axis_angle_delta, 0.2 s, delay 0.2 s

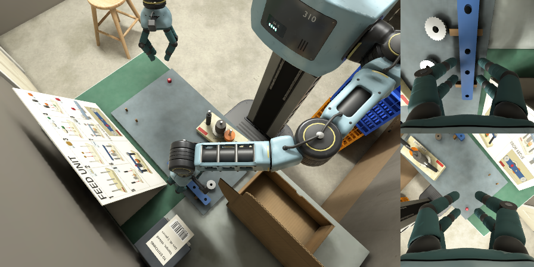R 398 -239 245, 26 28 -93, 74 -68 0, 26, tips 19 -21 131, 19 21 131, -19 21 131, -19 -21 131. L 566 52 34, 0 0 -100, 100 0 0, 35, tips 19 26 131, 19 -25 131, -19 -25 131, -19 26 131. Base. Camera 673 217 847, -28 -28 -92, -73 69 1

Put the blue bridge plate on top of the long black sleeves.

right gripper: 2.6; thumb: 0.0 0.0 0.0; index: 0.0 0.0 0.0; middle: 0.0 0.0 0.0; ring: 0.0 -0.1 0.1
left position: 0.0 0.1 -0.2; rotation: -0.02 -0.89 0.45 0.1; gripper: 2.4; thumb: 0.0 -0.9 0.0; index: 0.0 0.9 0.0; middle: 0.0 0.9 0.0; ring: 0.0 -0.9 0.0
base: 0.0 0.0 0.0
